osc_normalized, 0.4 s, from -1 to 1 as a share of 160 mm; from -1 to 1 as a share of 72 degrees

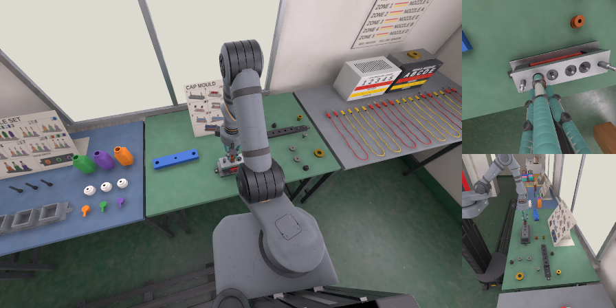R 498 89 127, 0 0 -100, 60 -80 0, 24. Base. Head -8 57. Camera 10 159 893, 54 -7 -84, -13 -99 0

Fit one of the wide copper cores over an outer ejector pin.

[0.000, 0.000, -0.060, 0.000, 0.000, 0.000, 0.71, 0.000, 0.000, 0.000, 0.000, 0.000]
